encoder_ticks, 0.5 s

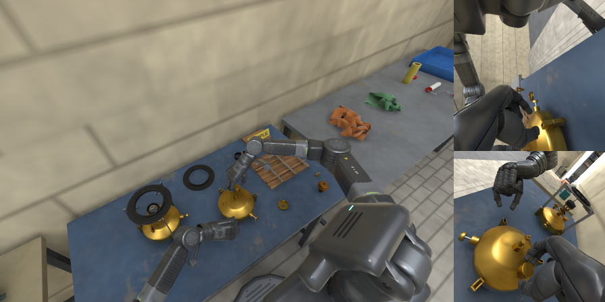R joints 77 35 -85 81 109 -62 -55, 491 -93 100, 0 -1 -100, -3 100 -1, 35, tips 15 22 124, 23 72 125, 6 71 125, -10 41 65, -22 40 59. L joints 45 49 -63 116 101 -49 -106, 357 35 95, 46 -54 -70, 72 69 -6, 14, tips 15 -27 124, 15 -67 125, 6 -44 75, -10 -41 66, -21 -39 60. Torso joints 360. Base. Camera 39 205 939, 59 -33 -74, -54 -84 -5
2927,2451,1085,2970,3289,1339,1427,35,15,22,124,23,72,125,6,71,125,-10,41,65,-22,40,59,2563,2600,1334,3368,3203,1490,840,14,15,-27,124,15,-67,125,6,-44,75,-10,-41,66,-21,-39,60,360,0,0,2048

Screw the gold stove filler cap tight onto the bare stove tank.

2928,2300,1121,2725,3358,1031,972,22,15,28,124,23,64,126,6,65,125,-10,40,66,-21,39,60,2563,2600,1334,3368,3203,1490,840,14,15,-26,124,15,-67,125,6,-43,75,-10,-41,66,-21,-39,60,360,0,0,2048
